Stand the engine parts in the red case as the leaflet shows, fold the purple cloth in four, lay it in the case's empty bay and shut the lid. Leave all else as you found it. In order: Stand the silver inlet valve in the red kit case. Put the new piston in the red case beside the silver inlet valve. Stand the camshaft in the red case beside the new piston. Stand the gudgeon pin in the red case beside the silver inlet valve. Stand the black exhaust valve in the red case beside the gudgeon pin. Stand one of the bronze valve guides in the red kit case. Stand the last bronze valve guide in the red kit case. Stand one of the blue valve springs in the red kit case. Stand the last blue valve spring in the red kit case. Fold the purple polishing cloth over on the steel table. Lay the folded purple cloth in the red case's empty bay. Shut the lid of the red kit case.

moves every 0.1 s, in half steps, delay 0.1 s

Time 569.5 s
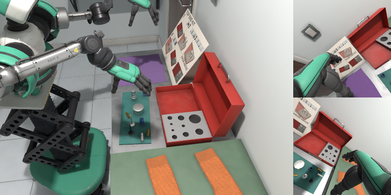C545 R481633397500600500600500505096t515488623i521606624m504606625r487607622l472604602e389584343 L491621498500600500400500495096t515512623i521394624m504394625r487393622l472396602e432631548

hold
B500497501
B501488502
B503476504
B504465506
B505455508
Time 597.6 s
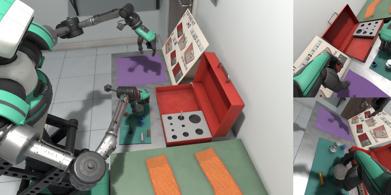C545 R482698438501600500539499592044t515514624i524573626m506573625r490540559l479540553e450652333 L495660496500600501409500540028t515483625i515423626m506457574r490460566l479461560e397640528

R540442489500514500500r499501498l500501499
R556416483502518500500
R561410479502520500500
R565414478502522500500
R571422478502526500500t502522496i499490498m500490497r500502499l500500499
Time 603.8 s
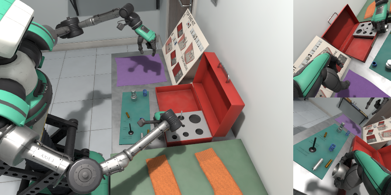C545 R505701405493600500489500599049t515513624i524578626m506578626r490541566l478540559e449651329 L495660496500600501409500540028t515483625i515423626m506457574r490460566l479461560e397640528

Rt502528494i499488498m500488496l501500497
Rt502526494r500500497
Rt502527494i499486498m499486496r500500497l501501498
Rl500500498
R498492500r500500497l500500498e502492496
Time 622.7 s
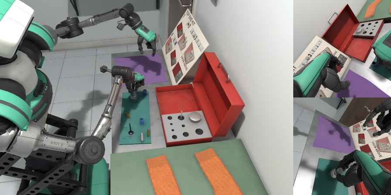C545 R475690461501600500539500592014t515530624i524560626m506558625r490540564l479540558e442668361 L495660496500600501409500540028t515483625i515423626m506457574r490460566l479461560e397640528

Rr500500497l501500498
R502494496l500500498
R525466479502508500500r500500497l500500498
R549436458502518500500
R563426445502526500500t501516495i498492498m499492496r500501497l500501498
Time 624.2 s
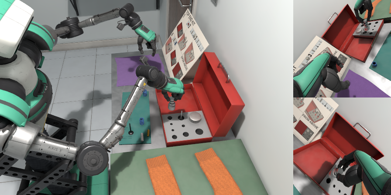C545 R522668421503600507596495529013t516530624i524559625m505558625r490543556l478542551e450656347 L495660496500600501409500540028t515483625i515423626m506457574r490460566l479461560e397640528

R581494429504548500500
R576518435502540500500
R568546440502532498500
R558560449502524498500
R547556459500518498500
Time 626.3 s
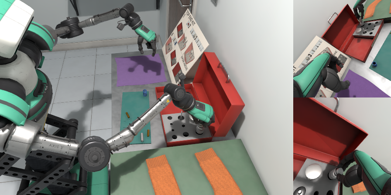C545 R547680399507599508599494485013t515530624i524558625m505558625r490543556l478542551e452652348 L495660496500600501409500540028t515483625i515423626m506457574r490460566l479461560e397640528

R500508500
R498506500
R496502500
R496500496
R496500496
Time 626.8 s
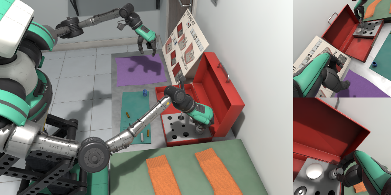C545 R547682400507599510599495485013t515530624i524558625m505558625r490543556l478542551e452653348 L495660496500600501409500540028t515483625i515423626m506457574r490460566l479461560e397640528

R498502500
R502504504496500504500
R505506507491500507500
R507504509489500509500
R505506507
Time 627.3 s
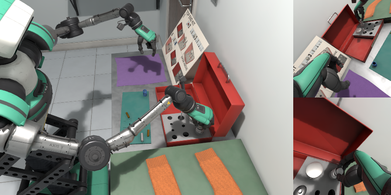C545 R547684400504600507599497486013t515530624i524558625m505558625r490543556l478542551e452652350 L495660496500600501409500540028t515483625i515423626m506457574r490460566l479461560e397640528

R502506504496500502500
R500508500498500502500
R500508500
R500508502t502520494i497489496m500491496
R500506500498500500500
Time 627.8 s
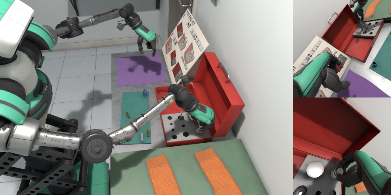C545 R548686401501600503599500486013t515530624i524558625m505558625r490543556l478542551e453650354 L495660496500600501409500540028t515483625i515423626m506457574r490460566l479461560e397640528

R498502498
hold
hold
Rt502516495i498491496m500493497 L495514455500514500500t500501500i500499500
R500500500t500506499i499497499m500497499 L493528410500530500500t500506500i500494500
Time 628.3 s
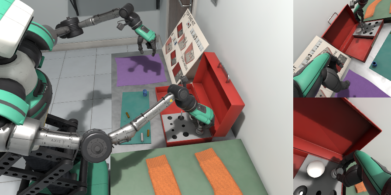C545 R548687401501600502599499486013t515530624i524558625m506558625r490543556l478542551e453650354 L495660496500600501409500540028t515483625i515423626m506457574r490460566l479461560e397640528

Rt500499500i500501500m500501500 L491534392500536500500
R500498498t500499500i500501500m500501500 L490530394500536500500
R500494500t500499500i500502500m500502500 L490532396500536500500
R496486496500498500500t500498500i500502500m500502500 L490532396500534500500
R481468470500490500500t500496500i500506500m500506500r500499501l500500501e498506449 L490532394498534500500
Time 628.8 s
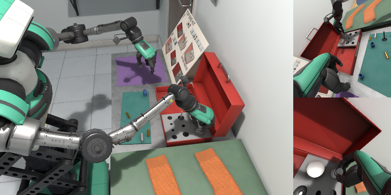C545 R548686401501600502599499486017t515528625i524561625m506559626r490543556l478542551e453650354 L493668469501600501426499567037t515489625i515418626m506457574r490460566l479461560e405647522

R465456437500480500500t500491500i500512500m500513500r500498504l500498504 L488532394498536500500
R453458420500474500500t500488500i500515500m500516500l500499503 L488532394500536500500
R450466415500470502500t500492500i500511500r500498506l501498505 L490532394500534500500
R450470413498468502500t500497500i500505500r500500504l500500503 L490532394500534500500
R452470416498468502500r500500503l500500503 L490532396498536500500
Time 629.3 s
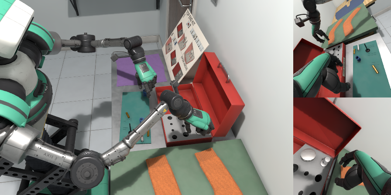C545 R539677385501600502600499504044t515517625i524576626m506575626r490541560l478540554e449654334 L490678441500600501451499587037t515489625i515418626m506457574r490460566l479461560e417655510

R450470415500468502500m501500500r500500502l500500502 L490532396498536500500
R450470415500468502500r500500502 L490532396500534498500
R450470413500468500500r500500502l501500501 L488532394500534498500e538506432
R450470415500468500500r500500502l501500501 L490538400498534500500
R450472415498468502500 L493554425498526500500
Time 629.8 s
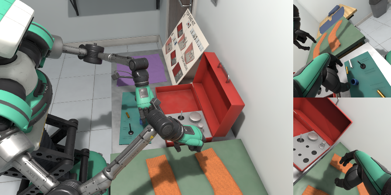C545 R527670362501600501595499532045t515517625i524577626m507577626r490541564l478540558e437654311 L488687412501600501483499598037t515489625i515418626m506457574r490460566l479461560e428658492

R450472415498468502500 L496564451498516500500
R451470418498468502500l500499501 L497544477
R454472426500472502500 L499514494
R471480454500482502500 L500502502500500498500
L500500502
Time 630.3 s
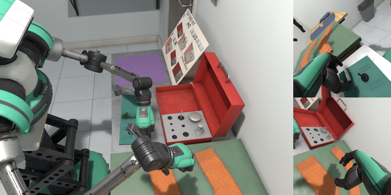C545 R514662340501600500582499557045t515517625i524577626m507577626r490541566l478539559e424649295 L487698400500600500497500600037t515489625i515418626m506457574r490460566l479461560e431662482

hold
hold
hold
hold
R498500498 L498498500
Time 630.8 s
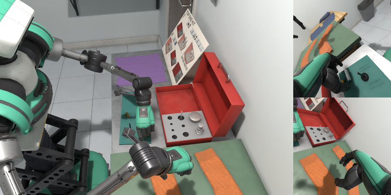C545 R513662337500600500580500560045t515517625i524577626m507577626r490541566l478539560e423648294 L487698400501600501497499600037t515489625i515418626m506457574r490460566l479461560e430662482

hold
hold
hold
L500510502500498500500t500494500i499504500
L500522502500496500500
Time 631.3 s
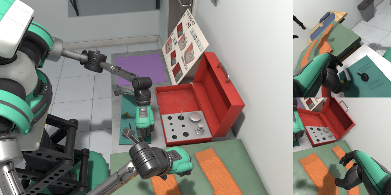C545 R513662337500600500580500560045t515517625i524577626m507577626r490541566l478539560e423648294 L487698400501600501497499600037t515489625i515418626m506457574r490460566l479461560e430662482

L500524502t500494500i500504500
L500518500t500496500i500506500
L500510500t500496500i500506500
Lt500496500i500506500
Lt500496500i500507500
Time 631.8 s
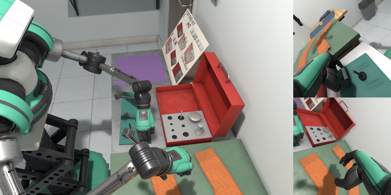C545 R513662337500600500580500560045t515517625i524577626m507577626r490541566l478539560e423648294 L487703400501600501495499600025t515481625i515426626m506457574r490460566l479461560e429663482

Lt500495500i500507500
Lt500497499i500504499
Lt500492498i501507498m500500498r500500498l500499498
Li501508498m500500497r500500497l501500497
Lt501491498i501508498m500500497
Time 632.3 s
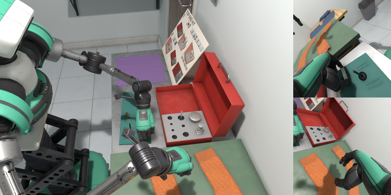C545 R513662337500600500580500560045t515517625i524577626m507577626r490541566l478539560e423648294 L487703400501600501495499600021t515479624i515429625m506457573r490460565l479461559e429663482

L500494504m500500497r500500497l501500497
L501466526t501492499m500500497r500500497
L502436553i501508499m500500497l500500498
L502430571500502500500m500500497r500500497l500500498
L502442581
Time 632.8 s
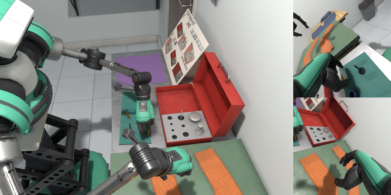C545 R513662337500600500580500560045t515517625i524577626m507577626r490541566l478539560e423648294 L487694408501600500495500600021t515479624i515429625m507457568r491460561l479461555e429661487

L503470591500502502500m500500497r499499498l500499498
L505500595500504502500
L504534589
L503556577m500499499r500498499l500499499e469504537
L503562561
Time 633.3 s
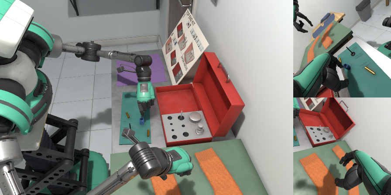C545 R513662337500600500580500560045t515517625i524577626m507577626r490541566l478539560e423648294 L488694431501600500497500600021t515479624i515429626m507456565r490459558l478460553e423659500

L503552547
L501530526
hold
hold
hold
Lt500496499i500504499
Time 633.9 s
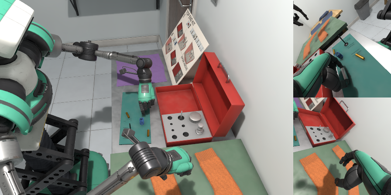C545 R513662337500600500580500560045t515517625i524577626m507577626r490541566l478539560e423648294 L488703440500600500498500600022t515479624i515429626m507456564r490458557l478459552e418660504

L500498500t499500500i500501500
L500496500t500501500i500499500
Lt500501500i500498500
L500492500t500502500i500498500
L500484500t500503500i500497500
L500464500t500508500i500491500m500501504r500501502l500501502
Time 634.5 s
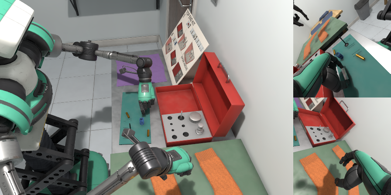C545 R513662337500600500580500560045t515517625i524577626m507577626r490541566l478539560e423648294 L488701440500600501498499600025t515481624i515427626m507456564r490458557l478459552e418660504

L498448500t500506500i500492500m500500506r500503504l500501504
L498450500m500500506r500502507l500501503
L500462500m500500506
L500478500l500500502
Lr500500502
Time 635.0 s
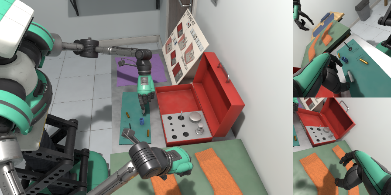C545 R513662337500600500580500560045t515517625i524577626m507577626r490541566l478539560e423648294 L488690440501600500497500600036t515488624i515419626m507456572r490460564l478460555e420657505

hold
Lm500500501r500500501l501500502
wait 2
Li500499500
Lt500505501i500493501
Lt500514501i500484500
Lt501521499i501482499
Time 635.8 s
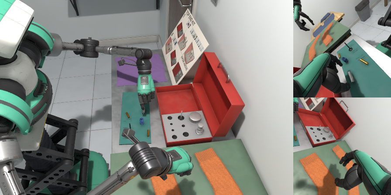C545 R513662337500600500580500560045t515517625i524577626m507577626r490541566l478539560e423648294 L488690440500600500497500600041t514491625i515414626m506456574r490460566l479460559e420657505

Lt501519497i501483497l500501501
Lt500512498
Lt500505499
hold
hold
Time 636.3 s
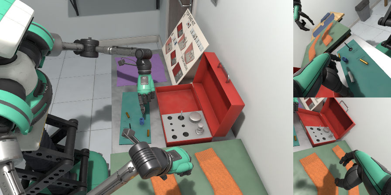C545 R513662337500600500580500560045t515517625i524577626m507577626r490541566l478539560e423648294 L488690440500600500497500600072t515512623i515394624m506456574r490460566l479461559e420657505

hold
L502490504496476504500t500495501i500512502
L501484506491452509500t500489501i500517499
L499494506489444511500t500489501i500517496
L501508506489442511500t500489500i500512489
L501516506489442511500t500490494i501512484
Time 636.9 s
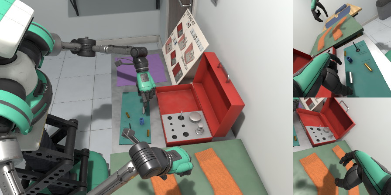C545 R513662337500600500580500560045t515517625i524577626m507577626r490541566l478539560e423648294 L488689440495600493464505593052t515501624i516413622m506456574r490460566l479461559e415658508

L502516504489442511500t500488487i501511488
L500518504489442511500t501488483i501510493
L499520506489442511500t501490487i500503499
L497524506489444511500t500493495
L500526504489444511500t499495499i501505498m500500499r500500499l500500499
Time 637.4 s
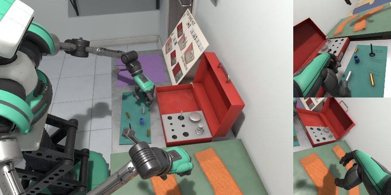C545 R513662337500600500580500560045t515517625i524577626m507577626r490541566l478539560e423648294 L488694441493597479420507560027t517484608i517427608m506456574r490460566l479461559e405661513

L500528504489442511500t500498499i500502500m499500500r500500501l501500500
L499528506489442511500t500498498i500503499r500499500
L497528506489442511500t501491497i501507498m500500498r500499498l500500499
L498526504489446511500t500498500i500499500m501500500r500499500l500500501
L498516502493466505500t500496499i500503499m501500499r500500499l500500499
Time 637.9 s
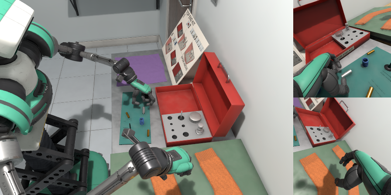C545 R513662337500600500580500560045t515517625i524577626m507577626r490541566l478539560e423648294 L488702442498594465401502510017t516476606i517433606m506456573r490459565l479461559e397667513

L500504500498488502500t500503501i499495502m500500501r500501501l500500501
hold
hold
Lm500500501
hold
L500506500t501495500i501505500e502496502
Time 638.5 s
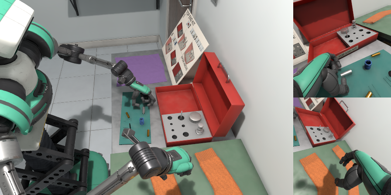C545 R513662337500600500580500560045t515517625i524577626m507577626r490541566l478539560e423648294 L488703442501593463400501500020t516478606i517428608m506456574r490460566l479461560e396669511

L500518500
L500524502i501505500
L498524500i500505500
L500516500t500499500i500505500
L500508500t500498500i500505500
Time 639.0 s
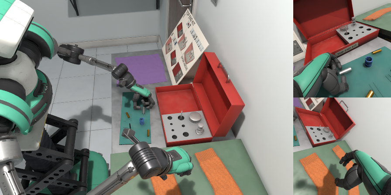C545 R513662337500600500580500560045t515517625i524577626m507577626r490541566l478539560e423648294 L488708442500593463400501501012t517473606i518435608m506456574r490460566l479461560e395670511

Lt500497500i501505500
Lt500496500i500505500
Lt500496500i500505500
Lt500496500i500505500
Lt500496500i501505500
